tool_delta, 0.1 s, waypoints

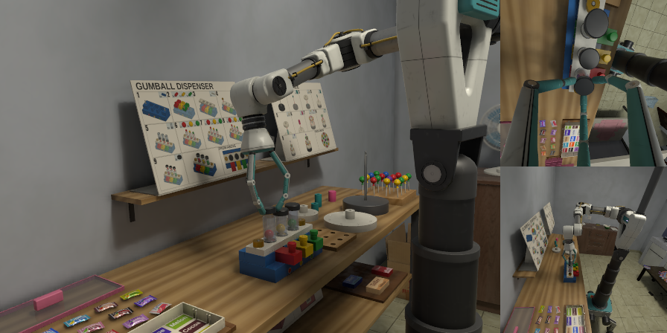R 32 275 1020, 12 98 -13, 53 -18 -83, 36, tips 0 -23 198, 22 13 199, -21 12 199. Base. Camera 1235, -1 16 99, 100 4 0

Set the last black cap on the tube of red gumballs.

R500500500500500500485t500512497i482491494m517490494 B500500500
